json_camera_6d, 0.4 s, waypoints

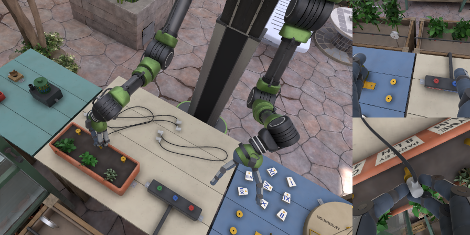R -323 104 942, -18 79 59, 71 52 -48, 4, tips 0 -11 142, 12 19 147, -12 0 141. L 192 232 730, -31 95 9, -92 -32 22, 126, tips 0 75 145, 12 -74 147, -12 -74 147. Base. Camera 1006, 14 -54 -83
{"right": {"position": [-0.323, 0.104, 0.942], "rotation": [0.683, -0.334, 0.650, 0.709, 0.519, -0.477], "gripper": 0.004, "thumb": [0.000, -0.011, 0.142], "index": [0.012, 0.019, 0.147], "middle": [-0.012, 0.000, 0.141]}, "left": {"position": [0.192, 0.232, 0.730], "rotation": [-0.235, 0.018, -0.972, -0.922, -0.320, 0.217], "gripper": 0.126, "thumb": [0.000, 0.075, 0.145], "index": [0.012, -0.074, 0.147], "middle": [-0.012, -0.074, 0.147]}, "base": [0.000, 0.000, 0.000]}

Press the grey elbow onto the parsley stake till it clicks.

{"right": {"position": [-0.321, 0.087, 0.918], "rotation": [0.653, -0.324, 0.685, 0.733, 0.498, -0.464], "gripper": 0.019, "thumb": [0.000, -0.018, 0.144], "index": [0.012, 0.019, 0.146], "middle": [-0.012, 0.017, 0.146]}, "left": {"position": [0.193, 0.232, 0.730], "rotation": [-0.234, 0.018, -0.972, -0.922, -0.321, 0.216], "gripper": 0.126, "thumb": [0.000, 0.075, 0.145], "index": [0.012, -0.074, 0.147], "middle": [-0.012, -0.074, 0.147]}, "base": [0.000, 0.000, 0.000]}
